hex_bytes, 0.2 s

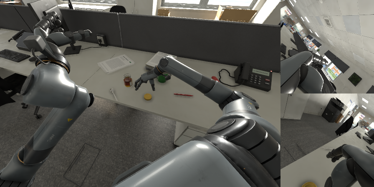R 33 480 470, -10 99 -6, -99 -10 4, 96, tips 17 -13 122, 29 106 123, 6 107 125, -13 40 67. L -216 92 360, 39 -13 91, 90 23 -36, 96, tips 17 13 122, 29 -106 124, 6 -107 125, -18 -107 121. Camera 1304, 0 75 66, 100 0 0

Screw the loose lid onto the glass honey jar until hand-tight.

87278D7C88BC7CF598000800800800800800800800800800800800800800800800800800800000800800800800800800800800800800800800
